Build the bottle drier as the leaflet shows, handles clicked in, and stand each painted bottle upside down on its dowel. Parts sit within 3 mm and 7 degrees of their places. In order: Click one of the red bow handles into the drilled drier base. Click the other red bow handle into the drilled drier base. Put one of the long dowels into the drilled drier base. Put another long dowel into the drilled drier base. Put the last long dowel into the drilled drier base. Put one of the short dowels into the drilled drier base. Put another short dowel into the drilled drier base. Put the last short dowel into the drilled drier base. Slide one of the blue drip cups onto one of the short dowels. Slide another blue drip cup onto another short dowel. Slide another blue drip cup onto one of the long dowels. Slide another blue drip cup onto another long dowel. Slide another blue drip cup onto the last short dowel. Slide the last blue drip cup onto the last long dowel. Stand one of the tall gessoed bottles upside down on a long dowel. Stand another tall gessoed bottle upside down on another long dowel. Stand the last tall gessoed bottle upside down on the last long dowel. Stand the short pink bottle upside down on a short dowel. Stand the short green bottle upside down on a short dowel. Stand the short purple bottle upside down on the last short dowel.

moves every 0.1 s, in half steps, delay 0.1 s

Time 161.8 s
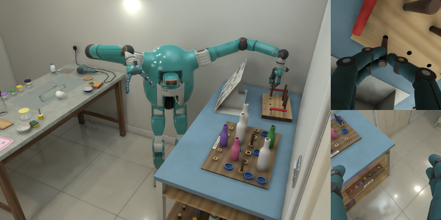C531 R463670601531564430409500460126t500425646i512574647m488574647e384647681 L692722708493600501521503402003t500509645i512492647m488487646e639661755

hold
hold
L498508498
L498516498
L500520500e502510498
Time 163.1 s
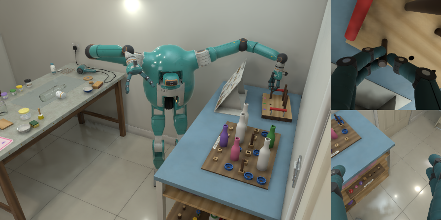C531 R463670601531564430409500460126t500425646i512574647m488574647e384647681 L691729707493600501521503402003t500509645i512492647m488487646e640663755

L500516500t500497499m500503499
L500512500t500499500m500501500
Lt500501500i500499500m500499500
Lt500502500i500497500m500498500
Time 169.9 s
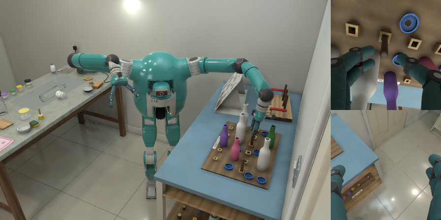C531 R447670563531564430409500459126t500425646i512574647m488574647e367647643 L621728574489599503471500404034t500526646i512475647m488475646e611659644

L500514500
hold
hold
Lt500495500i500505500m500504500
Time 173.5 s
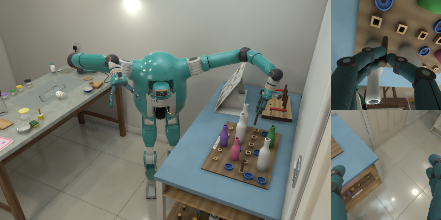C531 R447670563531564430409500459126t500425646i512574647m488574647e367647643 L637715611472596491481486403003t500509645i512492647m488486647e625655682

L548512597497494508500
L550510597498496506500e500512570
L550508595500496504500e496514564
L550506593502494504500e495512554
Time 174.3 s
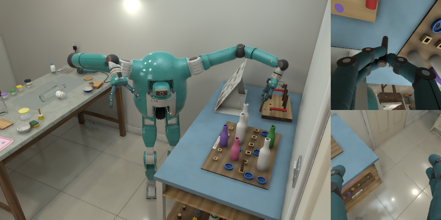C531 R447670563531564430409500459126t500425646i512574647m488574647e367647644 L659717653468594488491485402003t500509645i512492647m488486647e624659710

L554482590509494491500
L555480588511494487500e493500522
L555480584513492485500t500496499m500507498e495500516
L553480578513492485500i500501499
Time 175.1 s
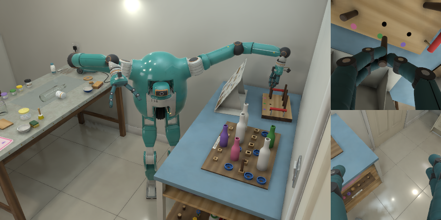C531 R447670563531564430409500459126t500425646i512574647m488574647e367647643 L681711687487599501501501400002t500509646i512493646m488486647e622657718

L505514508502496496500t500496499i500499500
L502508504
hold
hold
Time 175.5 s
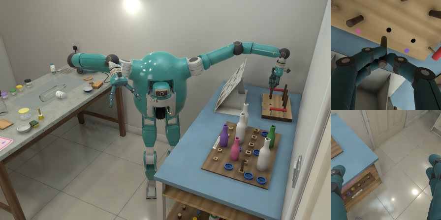C531 R447670563531564430409500459126t500425646i512574647m488574647e367647643 L683714689489599502504503400003t500509646i512492646m488486647e621657719

hold
L504516494498500500500
L509532491496500500500
L509538491496500500500
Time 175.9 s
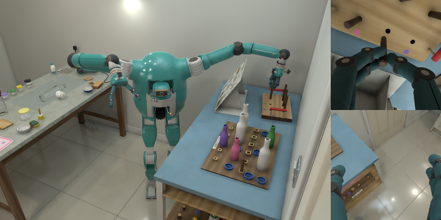C531 R447670563531564430409500459126t500425646i512574647m488574647e367647643 L683716688489599501503502400003t500509646i512492646m488486647e622657719

L508532493
L504520496498500500500
L502510498
hold
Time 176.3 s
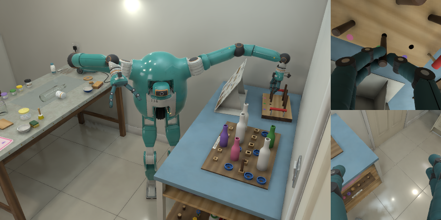C531 R447670563531564430409500459126t500425646i512574647m488574647e367647643 L685722687489599499503500400003t500509646i512492646m488486647e623659717

hold
hold
L498508500
L498518500e502510504
L500520500
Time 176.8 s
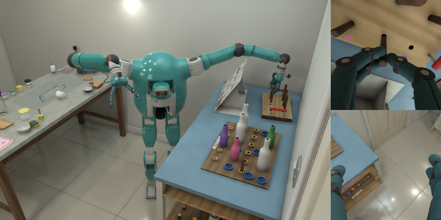C531 R447670563531564430409500459126t500425646i512574647m488574647e367647643 L685723687489599499503500400003t500509646i512492646m488486647e623659717

L500520500
L500520500
L500518500
L500510500
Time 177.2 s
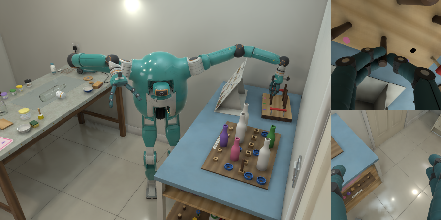C531 R447670563531564430409500459126t500425646i512574647m488574647e367647643 L684728687489599499503500400003t500509646i512492646m488486647e623661717

hold
L500500500
hold
L500502500
L500508500
L500516500t500497498m500505498
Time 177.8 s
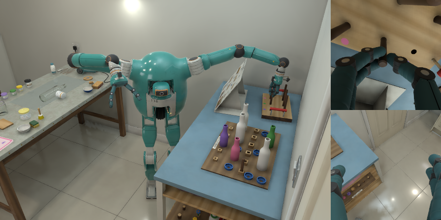C531 R447670563531564430409500459126t500425646i512574647m488574647e367647643 L684729687489599499503500400003t500509646i512492646m488486647e623661717

L500512500t500499499m500502499
Lt500501500i500499500m500499500
Lt500502500i500497500m500498500
Lt500503500i500496500m500497500
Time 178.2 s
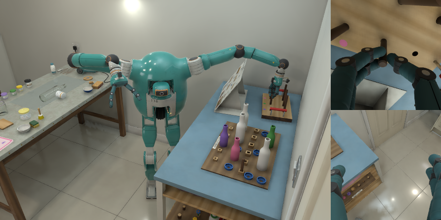C531 R447670563531564430409500459126t500425646i512574647m488574647e367647643 L685732687489599499503500400004t500510646i512492646m488485647e623662716

Lt500504500i500495500m500496500
Lt500513500i500488501m500489500
Lm500492500
Lm500497499
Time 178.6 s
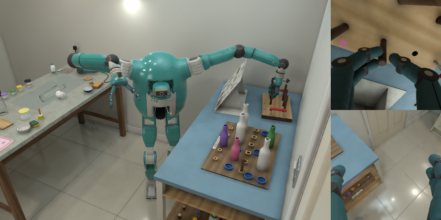C531 R447670563531564430409500459126t500425646i512574647m488574647e367647643 L684732687489599499503500400016t500516646i512486646m488480647e623662716

Lm500501500
L500496500
L500478500t500500499m500501500
L500460500t500502500i500497500m500498500
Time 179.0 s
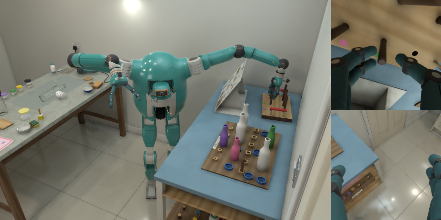C531 R447670563531564430409500459126t500425646i512574647m488574647e367647643 L684731687489599499503500400030t500524646i512478647m488477647e623661716

L500454500t500502500
L498454496t500502500
L491460479
L482470461500502502500
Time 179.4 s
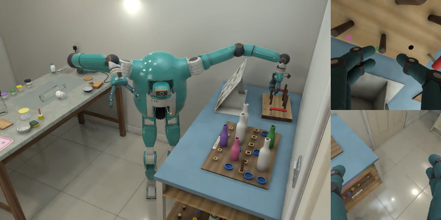C531 R447670563531564430409500459126t500425646i512574647m488574647e367647643 L684722686490599499503500400033t500526646i512475647m488475647e623659717

L472478438e503498490
L465480420500502502500e503500484
L460482411e506496476
L458484409500502502500e506496472
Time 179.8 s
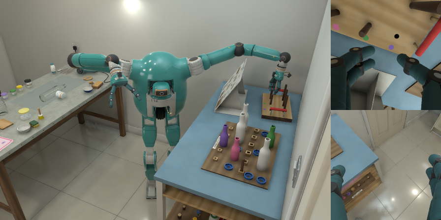C531 R447670563531564430409500459126t500425646i512574647m488574647e367647643 L679716674489599499502499400034t500526646i512475647m488475647e623658715

L458484407
L460482409498504500500
L460480411500504500500
L459478413
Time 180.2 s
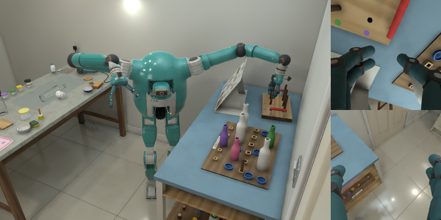C531 R447670563531564430409500459126t500425646i512574647m488574647e367647644 L670712654489599499500499400034t500526646i512475647m488475647e625656707

L465480424500502502500
L470480434
L477484450
L484488465500502500500
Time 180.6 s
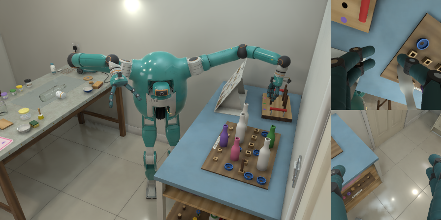C531 R447670563531564430409500459126t500425646i512574647m488574647e367647643 L662707637488599500499500400034t500526646i512475647m488475647e626655697

L493494482
hold
L500500500
hold
hold
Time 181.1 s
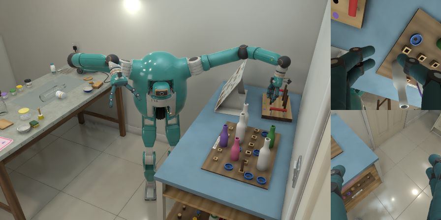C531 R447670563531564430409500459126t500425646i512574647m488574647e367647644 L660706632488599500498500400034t500526646i512475647m488475647e626655693

B507496495
B520489486
B533482476
B542476469
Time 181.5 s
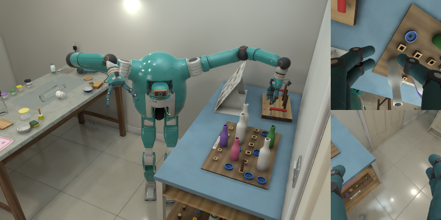C531 R441669560529564429408500462126t500425646i512574647m488574647e364647642 L656706623488599500495499400034t500526646i512475647m488475647e624655687

B547473466
B548473466
B543476469
B535480474
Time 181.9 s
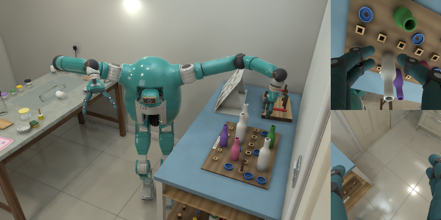C531 R418670545523564427405500470126t500425646i512574647m488574647e349647634 L638706588488599502486500401034t500526646i512475647m488475647e612655653

B523487483
B510494493
hold
hold
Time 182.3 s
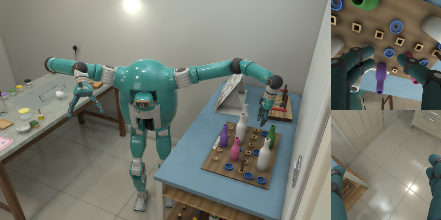C531 R404671537519564426403501475126t500425646i512574647m488574647e340647631 L626705568489599503480500402034t500526646i512475647m488475647e603655635

hold
hold
hold
hold
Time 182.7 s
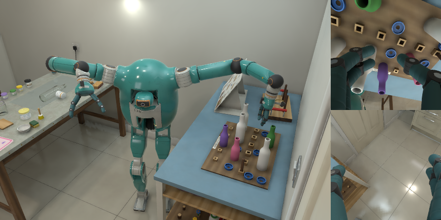C531 R405670538519564426403500475126t500425646i512574647m488574647e340647631 L627706569488599502481500402034t500526646i512475647m488475647e604655636

hold
hold
hold
L486502481
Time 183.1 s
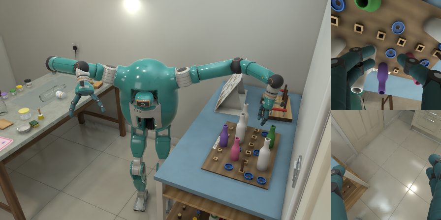C531 R405670538519564426403500475126t500425646i512574647m488574647e340647631 L627706569488599502481500402034t500526646i512475647m488475647e604655635

L472504461
L459508440
L452512429
L445514420
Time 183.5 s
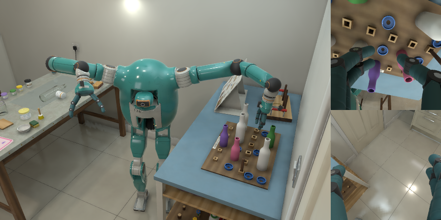C531 R405670538519564426403500476126t500425646i512574647m488574647e340647631 L620707559488599502481500402034t500526646i512475647m488475647e602655629

L443514418
L442516416
L442518416
L443518418
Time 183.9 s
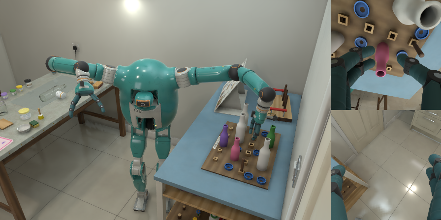C531 R405670538519564426403500476126t500425646i512574647m488574647e340647631 L607710541488599502481500402034t500526646i512475647m488475647e597656614

L445520422e454508427
L452522431
L459524442
L474528463
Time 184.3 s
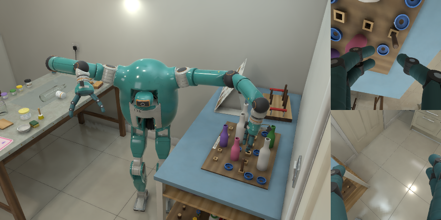C531 R405670538519564426403500476126t500425646i512574647m488574647e340646631 L596715524488599503481500402034t500526646i512475647m488475647e587658597

L486524479
L495514490
L498508496
hold
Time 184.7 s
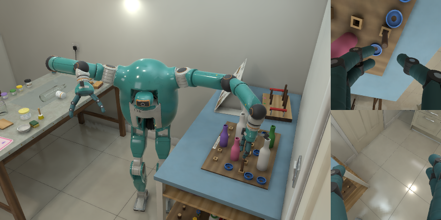C531 R405670538519564426403500475126t500425646i512574647m488574647e340647631 L593719520488599502481500402034t500526646i512475647m488475647e583662591

hold
hold
L504516502
L506534501
L504544502
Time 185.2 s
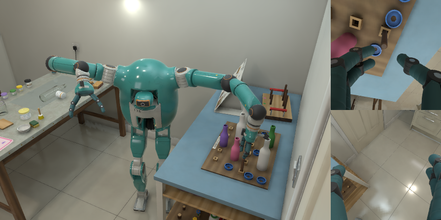C531 R405670538519564426403500475126t500425646i512574647m488574647e340646631 L593721520488599502481500402034t500526646i512475647m488475647e583662591

L502544500
L500536500
L500526500
L500514500
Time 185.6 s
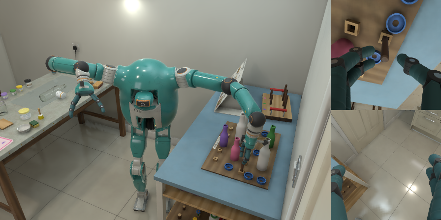C531 R405670538519564426403500475126t500425646i512574647m488574647e340647631 L594730520488599502481500402034t500526646i512475647m488475647e584666591

L500504500
hold
Lt500495500i500505500m500505500
Li500506500m500506500
Lt500495500i500506500
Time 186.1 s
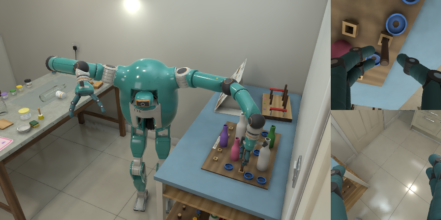C531 R405670538519564426403500475126t500425646i512574647m488574647e340647631 L594731520488599502481500402033t500526646i512476647m488476647e584667591

Lt500495500i500506500m500506500
Lt500495500i500506500m500506500
Lt500495500i500506500m500506500
Lt500495500i500506500m500506500
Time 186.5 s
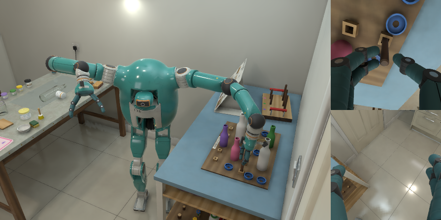C531 R405670538519564426403500475126t500425646i512574647m488574647e340647631 L594731520488599502481500402019t500519646i512483647m488483647e584667591

Lt500495500i500506500m500506500
Lt500495500i500506500m500506500
Lt500495500i500506500m500506500
Lt500499499i500502499m500502499
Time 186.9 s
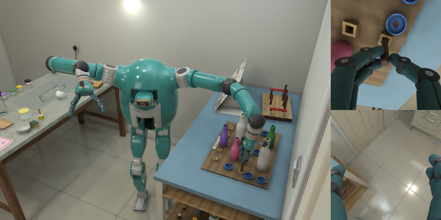C531 R405670538519564426403500475126t500425646i512574647m488574647e340647631 L594731520488599502481500402007t500513646i512490647m488490647e584667591

Lt500496498i500504498m500503498
Lt500494497i500505497m500504497
hold
Lt500494498m500503499
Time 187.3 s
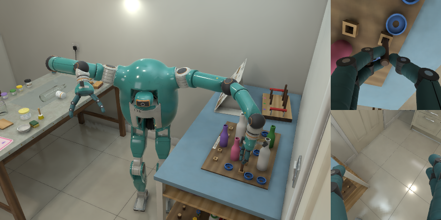C531 R405670538519564426403500475126t500425646i512574647m488574647e340647631 L594731520488599502481500402004t500513645i512491647m488492646e584667591

hold
hold
L500482500
L500464500
L500454500
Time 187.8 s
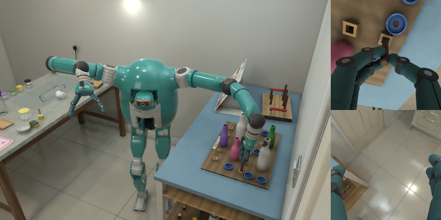C531 R405670538519564426403500475126t500425646i512574647m488574647e340647631 L594730520488599502481500402003t500512645i512491647m488491646e584666591

L502452502500502500500
L507448509500508500500
L515448523500512502500
L529456547500514504500
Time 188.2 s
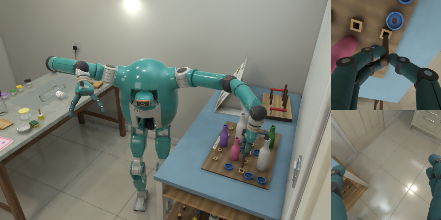C531 R405670538519564426403500476126t500425646i512574647m488574647e340647631 L594719521488599502478500402003t500512645i512491647m488491646e584662592

L542468568503516506500
L551482583503516508500
L554494589501514510500
L554502591501514508500
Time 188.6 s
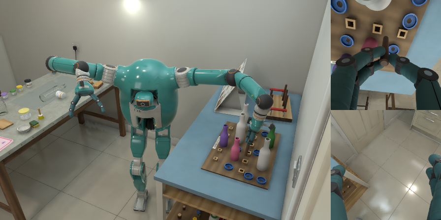C531 R405670538519564426403500475126t500425646i512574647m488574647e340647631 L603712535485599505467499406003t500512645i512491647m488491646e592658604

L554504591501512508500
L554504589501512508500
L554506591501512506500
L554506591501512506500
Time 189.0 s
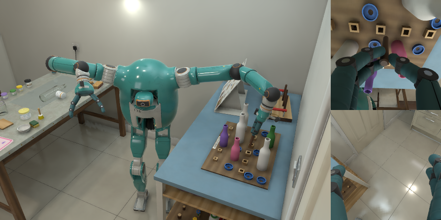C531 R405670538519564426403500475126t500425646i512574647m488574647e340647631 L615713555479598506458497409003t500512645i512491647m488491646e600657621

L554506591501512506500
L552506591500512504500
L552504593498512502500e509496561
L552502591498512502500e506500558
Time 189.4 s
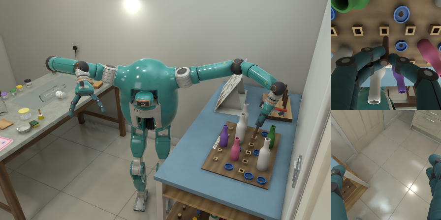C531 R405670538519564426403500475126t500425646i512574647m488574647e340647631 L626714575476597508450495414003t500512645i512491647m488491646e604655635

L552500591500512502500
L552498591500512500500
L552496593500512500500
L550492591498512498500
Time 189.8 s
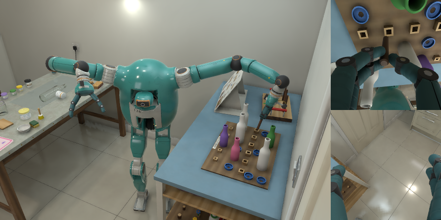C531 R405670538519564426403500475126t500425646i512574647m488574647e340647631 L638714595476597509442493419003t500512645i512491647m488491646e604655647

L550490591498514498500
L550488593498516496500e496502541
L550486591498516496500e496504539
L548486591498516496500e496502533
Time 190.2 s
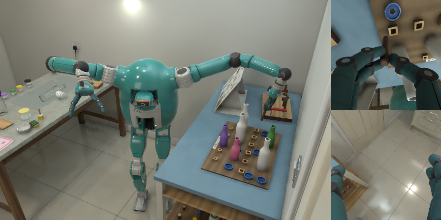C531 R405670538519564426403500475126t500425646i512574647m488574647e340647631 L649712616478597510434493425003t500512645i512491647m488491646e603654657

L548484593499516494500
L548484591499516492500
L548484591499518492500
L548484593499520492500
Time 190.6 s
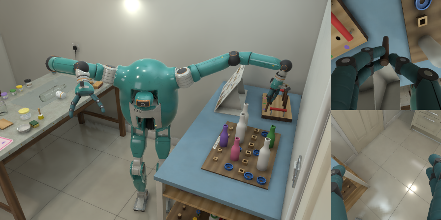C531 R405670538519564426403500475126t500425646i512574647m488574647e340647631 L659709636483598510425494434003t500512645i512491647m488491646e602654663

L548486591499520492500
L546492591499522490500
L544498588499524490500
L539510576499524492500
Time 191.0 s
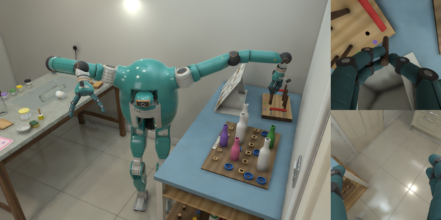C531 R405670538519564426403500475126t500425646i512574647m488574647e340647631 L670706657491599510416498446003t500512645i512491647m488491646e602655665

L530524557501522494500
L520530534502516496500
L510528517502510496500
L503520506502506498500
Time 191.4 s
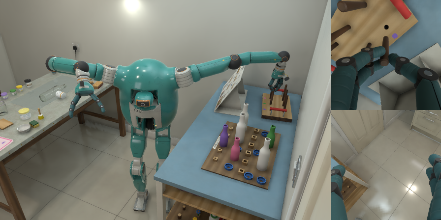C531 R405670538519564426403500475126t500425646i512574647m488574647e340647631 L676711670497599511408501460003t500512645i512491647m488491646e604660663

L500508502
L502502500
hold
hold
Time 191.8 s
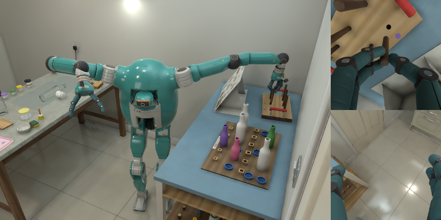C531 R405670538519564426403500476126t500425646i512574647m488574647e340647631 L677714671498599511407502462003t500512645i512491647m488491646e604661665

hold
L497520492498500498500
L496538486
L496540486498500498500
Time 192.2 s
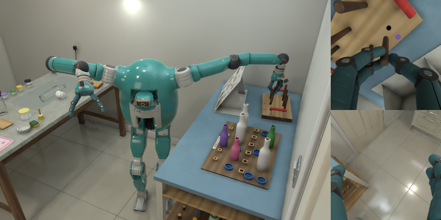C531 R405670538519564426403500476126t500425646i512574647m488574647e340647631 L677715670498599511407503462003t500512645i512491647m488491646e603661667

L499536488e498518516
L499524492
L500512496498500500500
hold
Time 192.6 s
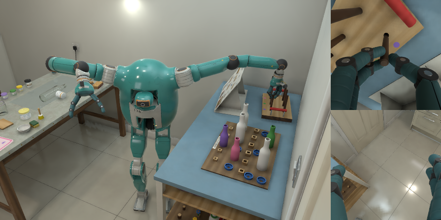C531 R405670538519564426403500475126t500425646i512574647m488574647e340647631 L677723667499599510407503462003t500512645i512491647m488491646e603664670

hold
hold
L500508500
L500518500
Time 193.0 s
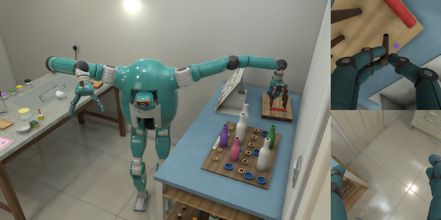C531 R405670538519564426403500475126t500425646i512574647m488574647e340647631 L676723667499600509407503462003t500512645i512491647m488491646e603664670

L500520500
L500520502
L500520502
L500518500
